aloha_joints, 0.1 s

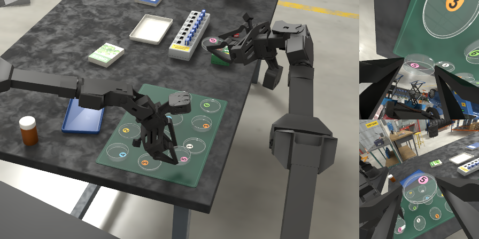R joints 18 43 40 63 74 106, 588 -112 277, 5 92 -39, 100 -6 -1, 57. L joints 56 50 53 4 43 -6, 431 -95 51, 28 -49 -82, 86 50 -1, 54. Camera -355 -474 873, 70 33 -64, 46 -88 5
[0.976, 0.872, 0.925, 0.067, 0.743, -0.103, 0.81, 0.320, 0.748, 0.690, 1.102, 1.283, 1.858, 0.86]

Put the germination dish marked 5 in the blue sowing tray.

[0.912, 0.755, 1.134, 0.286, 0.655, -0.429, 0.80, 0.319, 0.749, 0.691, 1.102, 1.283, 1.858, 0.80]
